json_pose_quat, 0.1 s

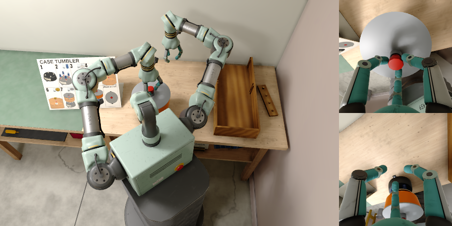R 481 -414 219, 0 0 -100, -99 12 0, 44, tips 0 -30 147, 26 15 147, -26 15 146. L 347 -192 235, 0 0 -100, -46 -89 0, 34, tips 0 24 146, 15 -18 146, -27 -6 146. Base. Camera -389 191 1238, 46 -31 -83, -58 -82 -2
{"right": {"position": [0.481, -0.414, 0.219], "rotation": [0.001, -0.664, 0.748, 0.001], "gripper": 0.044, "thumb": [0.000, -0.030, 0.147], "index": [0.026, 0.015, 0.147], "middle": [-0.026, 0.015, 0.146]}, "left": {"position": [0.347, -0.192, 0.235], "rotation": [0.000, -0.972, 0.235, 0.001], "gripper": 0.034, "thumb": [0.000, 0.024, 0.146], "index": [0.015, -0.018, 0.146], "middle": [-0.027, -0.006, 0.146]}, "base": [0.000, 0.000, 0.000]}

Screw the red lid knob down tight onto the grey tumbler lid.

{"right": {"position": [0.480, -0.414, 0.219], "rotation": [0.000, -0.664, 0.748, 0.001], "gripper": 0.045, "middle": [-0.027, 0.015, 0.146]}, "left": {"position": [0.345, -0.191, 0.245], "rotation": [0.001, -0.972, 0.237, 0.001], "gripper": 0.042, "thumb": [0.000, 0.030, 0.146], "index": [0.022, -0.019, 0.145], "middle": [-0.030, -0.011, 0.146]}}
